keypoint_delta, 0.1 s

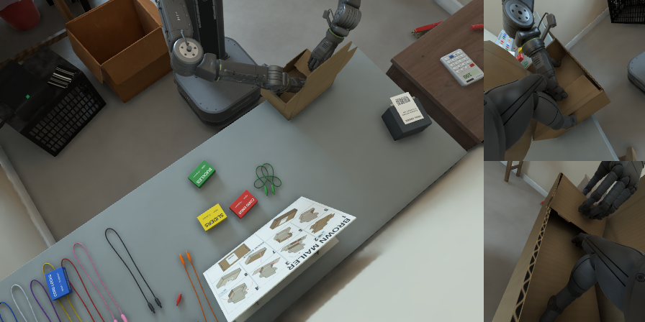R 205 1162 697, 2 100 0, 93 -2 37, 81, tips 13 -31 89, 17 110 89, 3 111 90, -11 111 88, -26 105 70. L 298 1086 788, 8 99 8, 72 -11 68, 39, tips 13 -18 105, 17 -69 106, 3 -71 105, -11 -75 102, -23 -76 91. Base. Camera 1939, 1 94 33, 100 -1 0

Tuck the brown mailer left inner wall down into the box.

R501507500495497499495501500t501501501m502487507r500500500l500500500 L504515503494506491476496474t500512500i501500498m500503500r500506500l500505500 B500500500
